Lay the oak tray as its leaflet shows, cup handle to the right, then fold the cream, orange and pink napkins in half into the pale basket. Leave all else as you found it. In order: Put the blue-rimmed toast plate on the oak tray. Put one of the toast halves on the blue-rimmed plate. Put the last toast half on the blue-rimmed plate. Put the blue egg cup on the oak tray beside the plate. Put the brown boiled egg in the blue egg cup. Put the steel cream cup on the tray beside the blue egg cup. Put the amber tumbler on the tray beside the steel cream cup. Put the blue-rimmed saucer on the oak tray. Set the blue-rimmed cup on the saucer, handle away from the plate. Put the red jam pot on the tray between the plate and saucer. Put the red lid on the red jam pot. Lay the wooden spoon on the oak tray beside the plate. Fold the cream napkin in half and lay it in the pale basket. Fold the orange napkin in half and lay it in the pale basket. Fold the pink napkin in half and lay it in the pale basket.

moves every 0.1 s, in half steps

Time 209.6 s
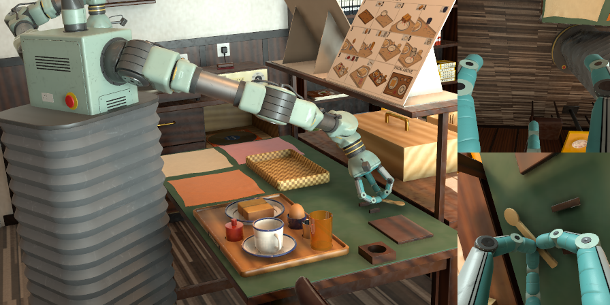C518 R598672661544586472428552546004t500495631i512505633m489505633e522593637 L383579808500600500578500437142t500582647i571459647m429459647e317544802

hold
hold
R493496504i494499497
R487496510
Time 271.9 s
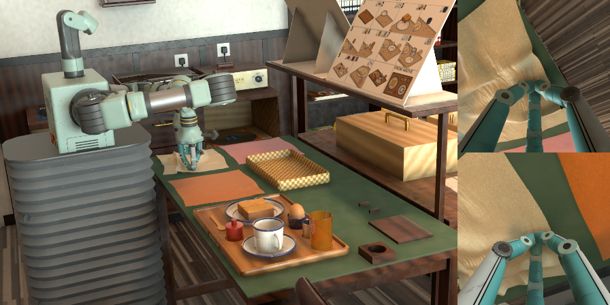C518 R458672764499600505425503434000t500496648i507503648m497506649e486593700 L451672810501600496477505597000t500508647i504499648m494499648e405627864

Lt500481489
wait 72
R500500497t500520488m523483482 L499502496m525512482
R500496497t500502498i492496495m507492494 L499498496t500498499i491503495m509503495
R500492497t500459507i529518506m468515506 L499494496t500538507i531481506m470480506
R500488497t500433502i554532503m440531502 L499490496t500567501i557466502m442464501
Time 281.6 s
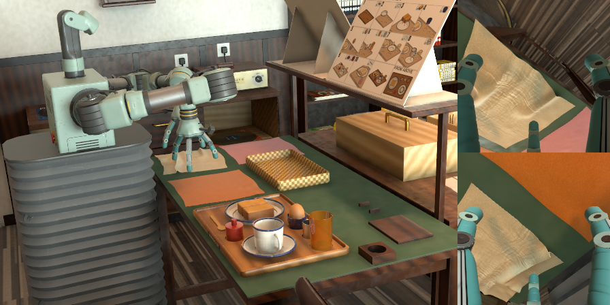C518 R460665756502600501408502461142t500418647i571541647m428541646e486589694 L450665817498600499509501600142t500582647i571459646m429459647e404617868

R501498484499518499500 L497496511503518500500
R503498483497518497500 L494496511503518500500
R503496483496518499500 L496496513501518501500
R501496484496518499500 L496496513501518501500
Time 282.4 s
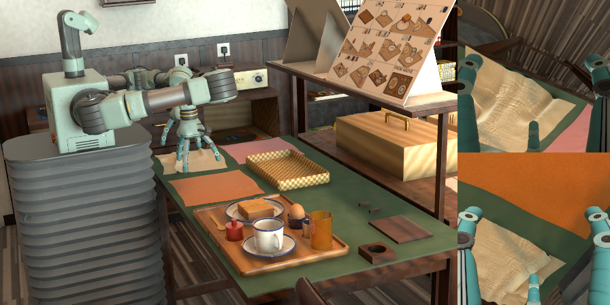C518 R461664752503600498402502481142t500418647i571541647m428541646e486589691 L449665821497600503529498596142t500582647i571459646m429459647e402613869

R500498483497518500500 L496496513501518501500
R501498484499518499500 L496496513501520501500
R501498484499518499500 L496496513503520500500
R503496483499518499500 L496496513503518500500
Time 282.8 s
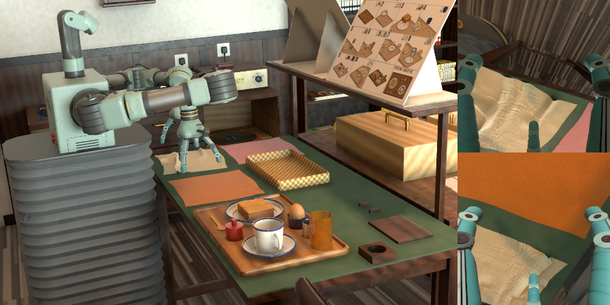C518 R461664749503600496400503491142t500418647i571541647m428541646e486589689 L448664824497600504539498592142t500582647i571459646m429459647e400612870

R503496483497518500500 L494494511503518500500
R503496483497518500500 L494496511503518500500
R501496484497518500500 L494496511503518500500
R500496483499520499500 L496496513501518501500
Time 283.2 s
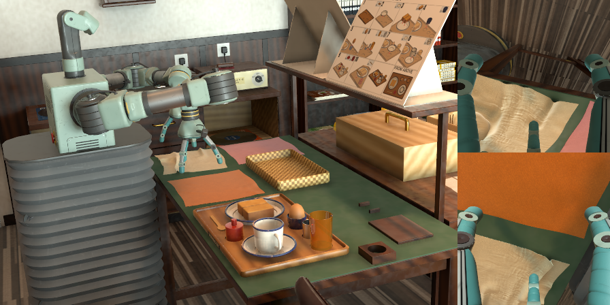C518 R462664747503600495400503501142t500418647i571541647m428541646e486589687 L447664826497600506548496588142t500582647i571459646m429459647e399610871

R500496483497520497500 L496496513501518501500
R500496483497518497500 L496496513503518503500
R501498484499518499500 L494496511504518501500
R501498484499518499500 L496496510504518501500
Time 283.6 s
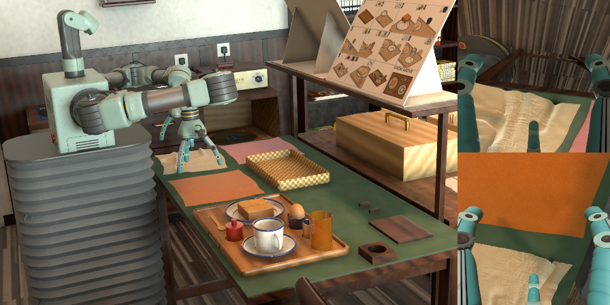C518 R462664745503600493401504511142t500418647i571541647m429541646e486589686 L447664828497600508557496582142t500582647i571459646m429459647e398608872

R503498483497518500500 L496496510503518500500
R503496483497518500500 L497496511501518501500
R501496484497518500500 L496496513501518501500
R500496486499516499500 L496494513501516501500
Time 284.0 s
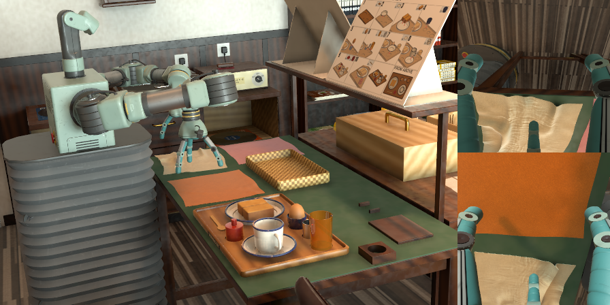C518 R463663742502600491402504521142t500418647i571541647m429541646e486590683 L446664831497600509565495576142t500582647i571459646m429459647e397607872

R500496489499514499500e499494496 L496496510503514500500
R500496489499512499500 L496496507503514500500
R501496490499512499500 L497496506503512500500
R500498489499510499500 L497496506501510501500
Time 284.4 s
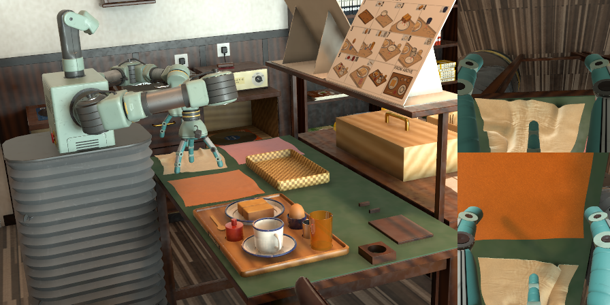C518 R463663741503600490404505527142t500418647i571541647m429541646e486589683 L446663832497599510570495571142t500582647i571459646m429459647e396606873

R500498492500508500500 L497496503500508500500
R500498492500506500500 L497496503500506500500
R499498496500504500500
hold
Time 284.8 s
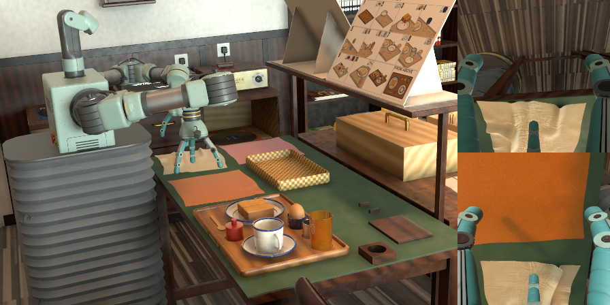C518 R463663740502599490405505531142t500418647i571541647m429541646e486589681 L446663833497599510573495569142t500582647i571459646m429459647e395605873

hold
R499498499
L499498499
hold
L497500500
R499502499 L497502503
R497506500 L496504504
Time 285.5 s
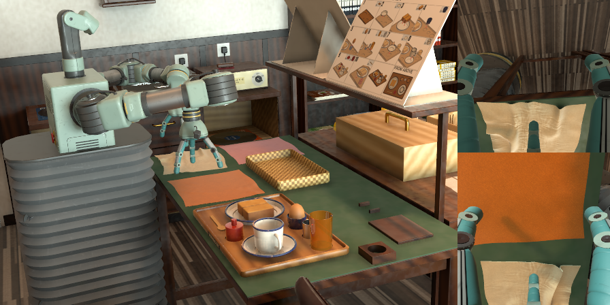C518 R463663740502599490405505531142t500418647i571541647m429541646e486589682 L446664833497599510573495569142t500582647i571459646m429459647e395606873

R496510499 L496506507
R496512499 L496510507
R494514500500498500500 L496512510
R496516501 L494516511
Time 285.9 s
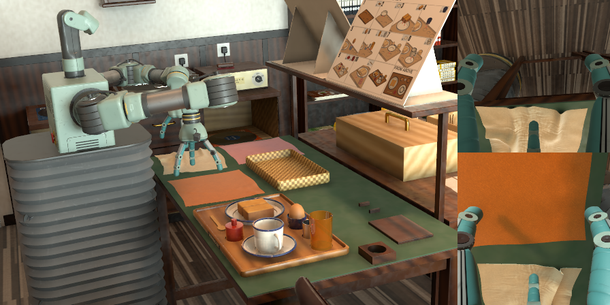C518 R463666740502599490405505531142t500418647i571541647m429541646e486591682 L445666835497599510573495569142t500582647i571459646m429459647e393607874

R496516501 L493516513
R496516501500498500500 L493516513
R497516500 L494514511
R497514500 L496512507
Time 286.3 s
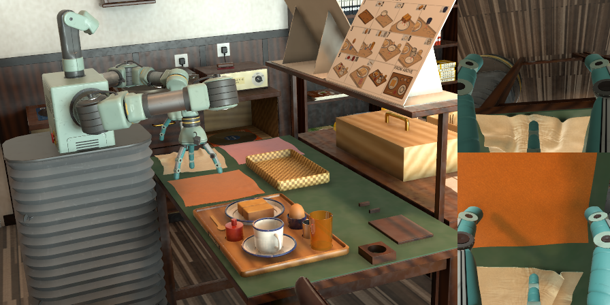C518 R462669740502599490405505530142t500418647i571541647m429541646e486593683 L444669837497599510573495569142t500582647i571459646m429459647e391608875

R499512499 L496512504
R499510499 L499510501
L497508500
R497504497 L499504499
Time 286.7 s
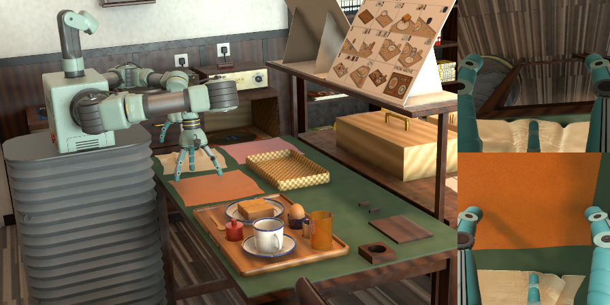C518 R462671740502599490405505530142t500418647i571541647m429541646e487594684 L444671838497599510573495569142t500582647i571459646m429459647e390609875

hold
hold
hold
R499498501 L499500496
R499498504 L501500493
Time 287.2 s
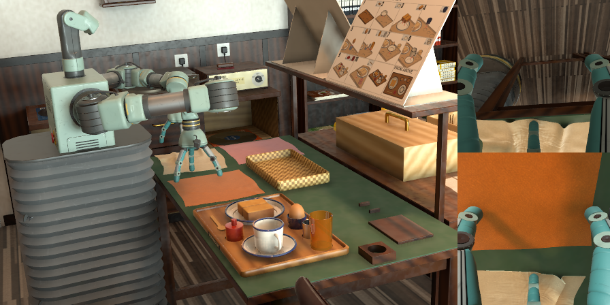C518 R462671740502599490405505530142t500418647i571541647m429541646e487594684 L444671838498599510572495569142t500582647i571459646m429459647e390609875

R496498507 L501498490
R497498509 L501498487
R496498510 L501500484
R496498510 L501500484
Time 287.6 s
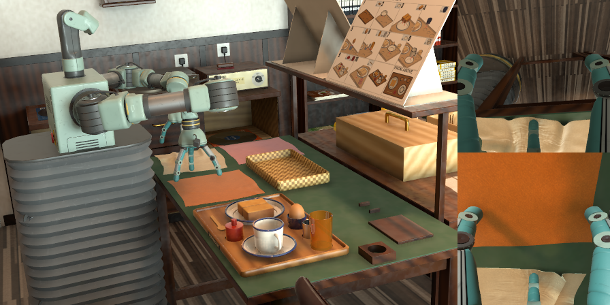C518 R462671742502599490405505530142t500418647i571541647m429541647e487595685 L445671836498599510572495569142t500582647i571459646m432460648e391610875

R494498511 L503500483m497499499
R496498513 L501500482m495498498
R496498513 L501500482
R496498513 L501500482m494497498
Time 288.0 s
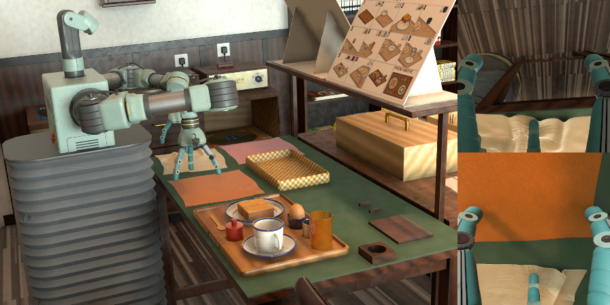C518 R461671744502599490405505530142t500418647i571541647m429541647e487595688 L445671834498600510572495569142t500582647i571459646m431460647e393610874

R494498511 L503500483
R496498510 L503500483m495497498
R496498510 L501500484
R497498509 L501500484
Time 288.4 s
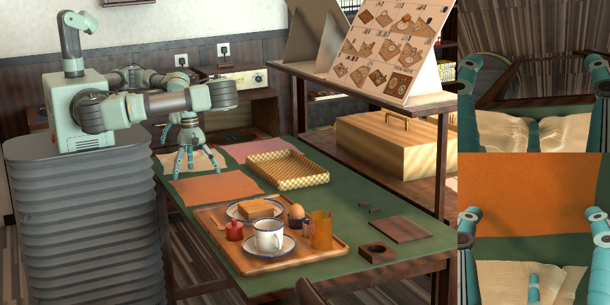C518 R461671746502599490405505530142t500418647i571541647m429541647e487595690 L446671832498599510572495569142t500582647i571459646m428459647e395610873

R496498507 L500498486
R497498506 L501498487
hold
hold
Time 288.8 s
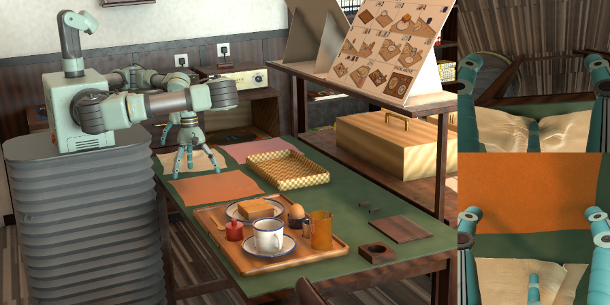C518 R460671748502599490405505530142t500418647i571541647m429541647e487595692 L446671830498599510573495569142t500582647i571459646m428458646e396610872

Lm498499499
hold
Lm499499499
hold
R499496499
R499490499 L499496499
R499484499 L499492499m500499500
R499476499 L499490499m500499500
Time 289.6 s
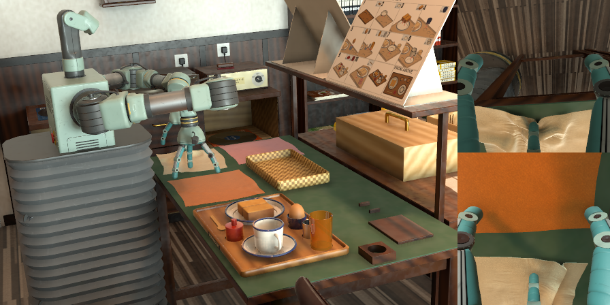C518 R460670748502599490405505530142t500418647i571541647m429541647e487594692 L446671830497599510573495569142t500582647i571459646m427458646e396610872

R499472501 L497486497m501501500
R497470506 L497486497m501501501
R494474509 L500486497
R496482507 Lm501501501
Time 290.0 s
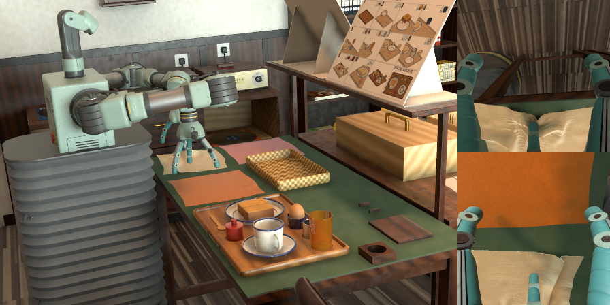C518 R460666749502599490405505530142t500418647i571541647m429541647e486592692 L446669830497599510573495569142t500582647i571459646m428458646e396609872

hold
L499496499
hold
hold
R499496501503492500500 L497492497t500491500i492504500m507504500
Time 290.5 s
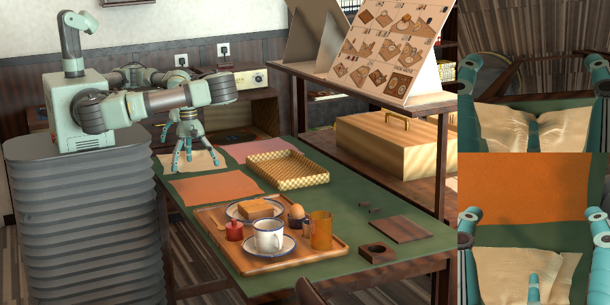C518 R460665749502599490405505530142t500418647i571541647m429541647e486591693 L446669830497599510573495569142t500582647i571459646m429459647e396609872

R499496504503484500500 L497488497t500488500i489506500m510506500
R497494509506476500500 L499482496t500489500i490506500m509505500
R494496511506472500500 L500480494t500491499i491505499m509505499
R493496516506472500500 L501480493t500494500i490506500m509505500
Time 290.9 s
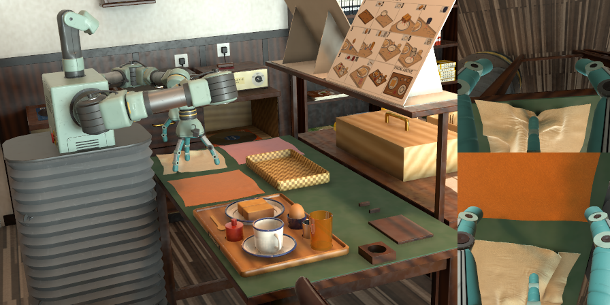C518 R460664750503600492403505522142t500418647i571541647m429541647e486590693 L446667830497599510573495569124t500570647i560465647m439465647e397608872

R493496518506472500500 L503482489t500495500i490506500m509505500
R494496520506474500500 L503484486497500500500t500494500i489506500m510506500
R494498520507474501500 L503486483493500499500t500493500i490506500m509506500
R494498520507472501500 L501490482490500499500t500492500i490506500m509506500
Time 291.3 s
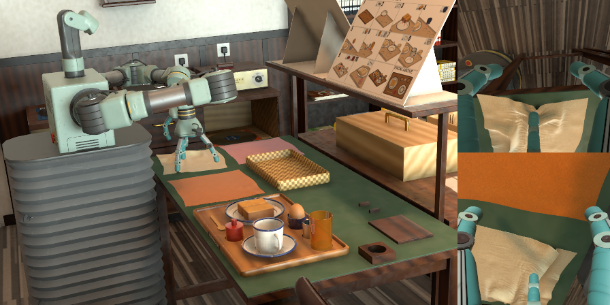C518 R459664754504600496400504505142t500418647i571541647m429541647e486590695 L447664828498600509573495569098t500561647i547473647m451472647e398607872

R493498521507472501500 L501494479489500497500t500492500i489506500m510506500
R493496521506472500500 L501496479491500497500t500492500i491505500m510505500
R493496521506474500500 L504496479491500497500t500492500i496502500m504502500
R493496521506474500500 L504498479491500497500t500491500i497502500m505502500
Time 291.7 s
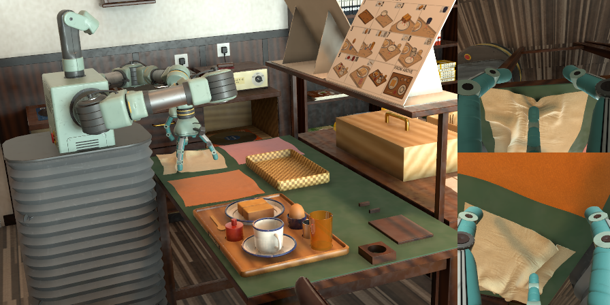C518 R458664758504600500401504489142t500418647i571541647m429541647e486590697 L447664825499600504573498569076t500552647i537479647m461478647e398608872

R496498521507474501500 L504498479491500497500t500489500m503502500
R496498521507472501500 L503498477491500497500t500497500i493504499m507504499
R494498520506472500500 L501496479493500499500t500498500i499500500m502501500
R493498521506472500500 L503496477493502499500t500497499i497502499m504502499
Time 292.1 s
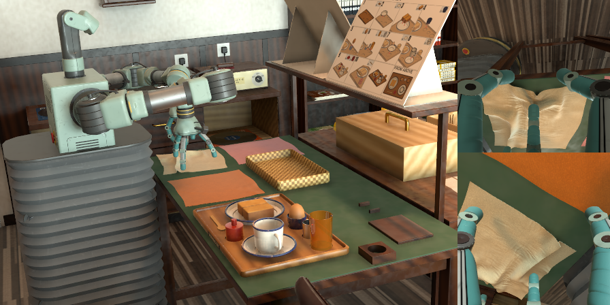C518 R457664762503600503403504475142t500418647i571541647m429541647e486590698 L448664822500600499572500569065t500545647i533481646m466480647e398610872

R493498521506474500500 L503496480491500497500t500496500i502498500m498499500
R493498521506474500500 L503498480491500497500t500497500i502499500
R493498521507474501500 L503498480491500497500
R493496521507472501500 L503496480493500499500
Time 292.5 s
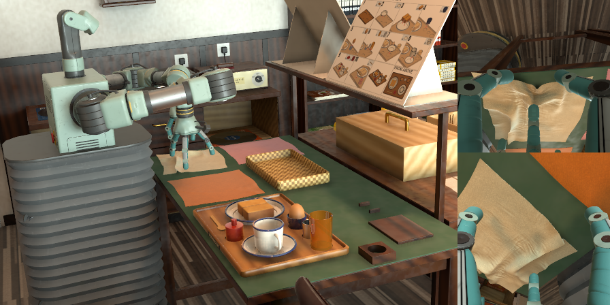C518 R456664766502600507408505461142t500418647i571541647m429541647e485590700 L449664819502600495573503569065t500541647i535480646m465480646e398611871

R494496520507472501500 L503496480493500499500
R494496520506472500500 L501498482493500499500
R494498520506474500500 L501498484
R494498520504474501500 L501498487496500499500
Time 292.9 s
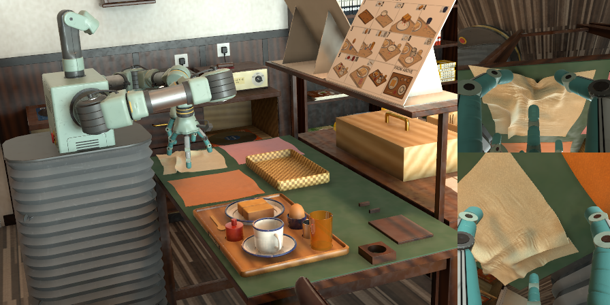C518 R456664769500600510414505449142t500418647i571541647m429541647e485590702 L449664817502600491573505569065t500541647i535480646m465479646e399613871

R494498520504476501500 L501496487496500499500
R496498516504478501500 L501496487496500499500
R496498513506482500500 L500496489496500499500
R496498510506484500500 L500498489
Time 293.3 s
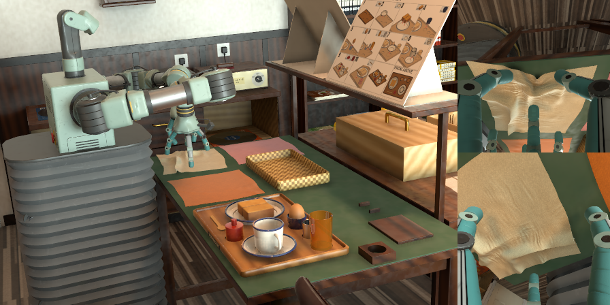C518 R455664773498599512423506437142t500418647i571541647m429541647e485591703 L450664815503599488573506568065t500541647i535480646m465479646e399614871

R496498507503488500500 L500498492497500500500
hold
R499496501
hold
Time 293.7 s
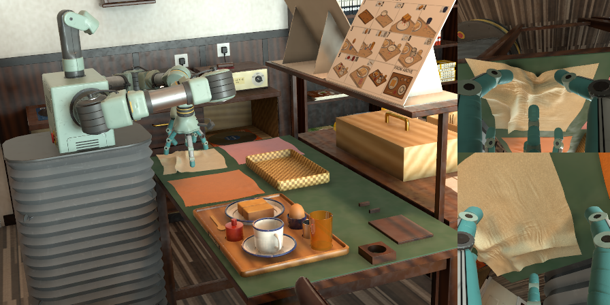C518 R454664774497599513426507433142t500418647i571541647m429541647e485591704 L450664814503599487573507568065t500541647i535480646m465479646e399614871

hold
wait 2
R497500500
R497504503
R496506507
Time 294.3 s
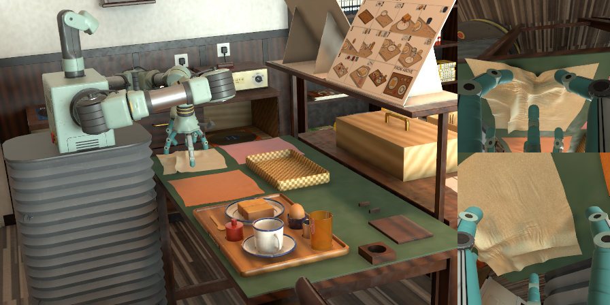C518 R454664774497599513426507433142t500418647i571541647m429541647e485591704 L450664814503599487573507568065t500541647i535480646m465479646e399614871

R496508510
R496508513
R496510516499500499500
R496512518
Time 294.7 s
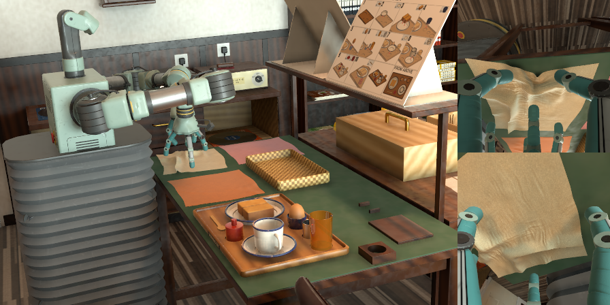C518 R454666776497599513426507433142t500418647i571541647m429541647e485592707 L450664814503599487573507568065t500541647i535480646m465479646e399614871

R496512518
R496512516
R496512513500500500500
R496512507
